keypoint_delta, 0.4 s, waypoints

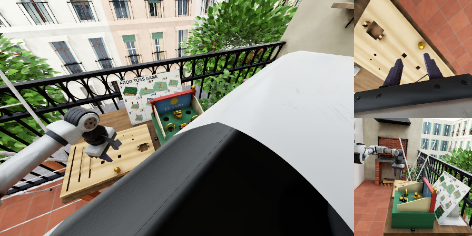R -282 482 240, -1 100 1, -14 1 -99, 46. Base. Camera 647, 0 73 68, 100 0 0

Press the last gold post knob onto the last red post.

R480571480500500500500499500 B500500500
